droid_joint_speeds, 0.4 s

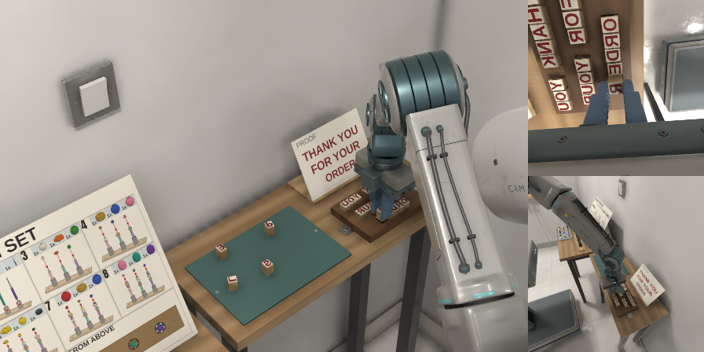R joints 26 49 -13 89 14 44 47, 534 -325 43, 0 0 -100, -100 2 0, 16. Torso joints 526. Base. Camera -171 533 1056, 59 -48 -64, -65 -76 -3

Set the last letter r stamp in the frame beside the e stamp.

[0.01, 0.04, 0.01, -0.01, 0.01, -0.04, -0.01, 1.00, 0.000, 0.000, 0.000, 0.000]
